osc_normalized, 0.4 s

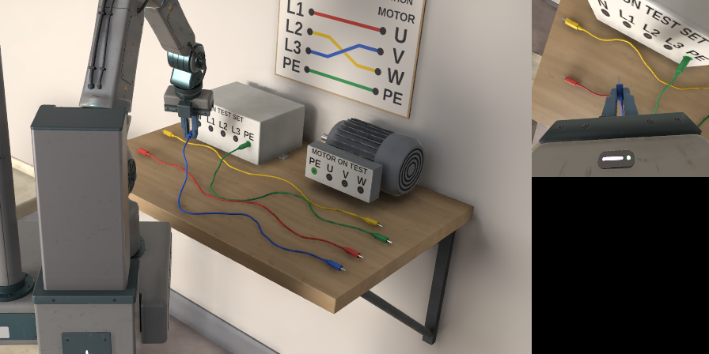R 542 -169 89, 26 -6 -96, -25 -97 -1, 11. Base. Camera -1280 -162 863, 89 -10 -44, -8 -100 5

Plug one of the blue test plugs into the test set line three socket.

[0.044, -0.301, -0.069, 0.000, -0.002, -0.439, 1.00, 0.000, 0.000, 0.000]
